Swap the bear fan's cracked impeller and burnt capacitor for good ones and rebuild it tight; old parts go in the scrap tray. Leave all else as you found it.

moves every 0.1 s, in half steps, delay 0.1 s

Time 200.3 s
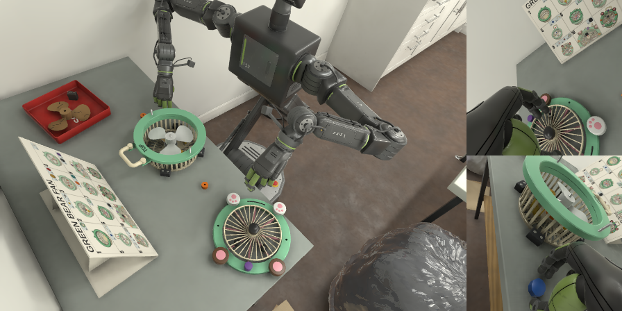C552 R459734485500600500500500400037t515521624i523573625m507573625r490540566l478539560e447670583 L543691375500600500568500573057t515489624i524418625m506417625r490460566l479460559e634662397

R500510503
hold
hold
hold
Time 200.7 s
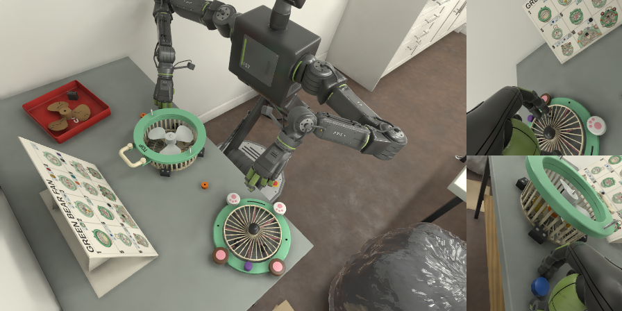C552 R459736485499600500501500400037t515521624i523573625m507573625r490540566l478539560e447670583 L543691375500600500568500573057t515489624i524418625m506417625r490460566l479460559e634662397

Rt500505500i500496500m500496500
R498500501
Rt500505500m500495500
Rt500504500i500496500m500495500
Rt500504500m500496500
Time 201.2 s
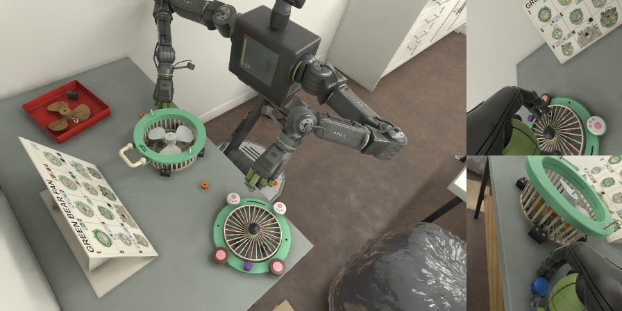C552 R459736485500600500501500400029t515525624i524570625m507569625r490540566l478539560e446670582 L543692375500600500568500573057t515489624i524418625m506417625r490460566l479460559e634662397

Rt500504500i500496500m500495500
Rt500504500i500495500m500498500
Rt500499500m499500500
Rt500501500i500501500m500499500
